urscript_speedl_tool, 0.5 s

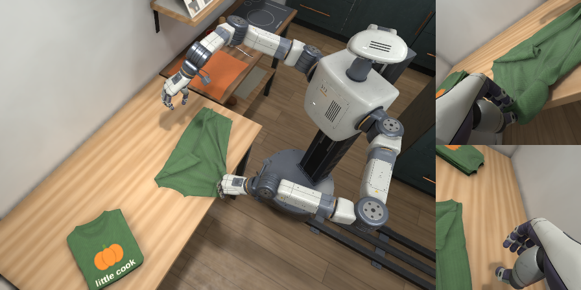R -99 900 796, 4 100 1, -90 4 -44, 34, tips 15 22 125, 21 72 126, 4 72 125, -12 72 122, -27 74 109. L 105 1077 522, -18 98 11, 94 21 -27, 0, tips 15 -39 125, 22 -53 126, 4 -52 126, -13 -47 122, -28 -49 109. Base. Camera 1917, 6 83 56, 100 -7 0

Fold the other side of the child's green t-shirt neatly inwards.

speedl(in_tool([-0.042, -0.075, -0.024, 0.05, -0.01, 0.03]), a=5) # right
rq_move(164) # right
set_thumb([0.000, 0.000, 0.000]) # right
set_index([0.000, 0.000, 0.000]) # right
set_middle([0.000, 0.000, 0.000]) # right
set_ring([0.000, 0.000, 0.000]) # right
set_little([0.000, 0.000, 0.000]) # right
speedl(in_tool([0.000, 0.000, 0.000, 0.00, 0.00, 0.00]), a=5) # left
rq_move(255) # left
set_thumb([0.000, 0.000, 0.000]) # left
set_index([0.000, 0.000, 0.000]) # left
set_middle([0.000, 0.000, 0.000]) # left
set_ring([0.000, 0.000, 0.000]) # left
set_little([0.000, 0.000, 0.000]) # left
set_base([0.000, 0.000, 0.000])
